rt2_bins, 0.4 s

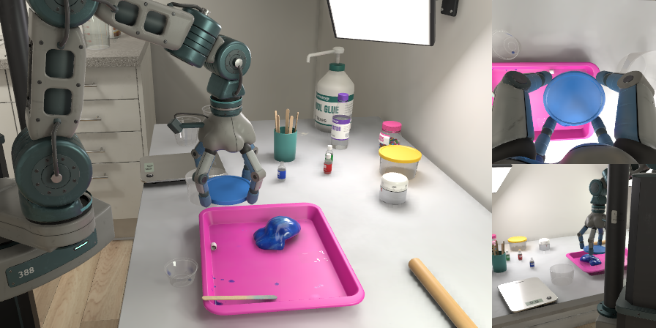R 335 337 114, -4 4 -100, 0 100 4, 105, tips 0 -63 157, 63 0 157, 0 61 157, -61 0 157. Camera 918 -335 547, -57 72 -40, 78 62 0

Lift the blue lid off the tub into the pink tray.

0 191 88 124 121 123 127 111 128 128 128 128 128 128 128 128 128 128 128 128
